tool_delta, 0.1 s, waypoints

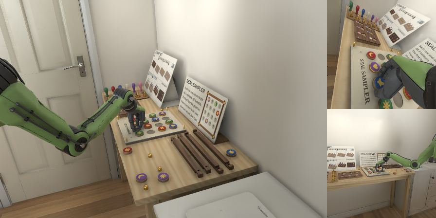R -166 532 1069, 0 100 0, 38 0 93, 36, tips 15 18 125, 24 69 126, 6 69 125, -10 42 56. Base. Camera 561, -3 39 92, 100 7 0

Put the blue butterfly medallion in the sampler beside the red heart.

R500500500500500499512t500496500i500509500m500508500r500499504 B500500500
